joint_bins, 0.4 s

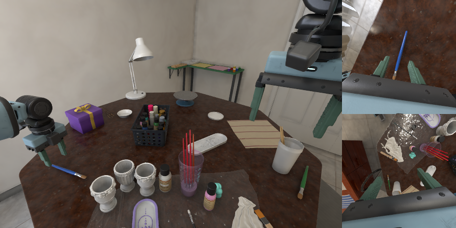R joints 148 23 -86 80 -71 107 -102, 532 -113 340, 5 -1 -100, 29 96 1, 95. L joints 132 67 -109 71 97 -83 89, 534 561 73, -1 1 -100, 100 -8 -1, 51. Torso joints 347. Base. Head 16 28. Camera 222 25 495, 85 24 -47, 27 -96 0

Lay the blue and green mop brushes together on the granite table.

124 143 112 143 110 109 223 191 111 123 128 120 130 144 125 79 128 128 128 128 128 128
